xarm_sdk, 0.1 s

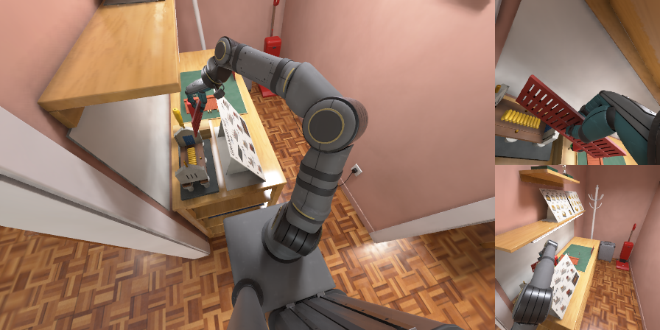R 504 183 334, 4 10 -99, 43 89 11, 1, tips 13 30 105, 17 42 105, 4 45 105. Base. Head -15 58. Camera 6 141 716, 51 -14 -85, -26 -97 0
arm.set_servo_cartesian([504.1, 183.5, 334.0, 173.8, -0.4, 154.2])
arm.set_gripper_position(6)
arm.move_thumb(12.6, 29.9, 104.8)
arm.move_index(17.1, 41.6, 105.2)
arm.move_middle(4.1, 44.7, 105.3)
base.move(0.0, 0.0, 0.0)
head.move(-15.0, 57.9)

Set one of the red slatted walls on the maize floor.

arm.set_servo_cartesian([496.9, 245.1, 307.6, 169.0, -0.3, 164.9])
arm.set_gripper_position(0)
arm.move_thumb(17.2, 46.9, 98.8)
arm.move_index(16.5, 33.7, 101.6)
arm.move_middle(3.7, 41.8, 104.0)
base.move(0.1, 0.2, 0.0)
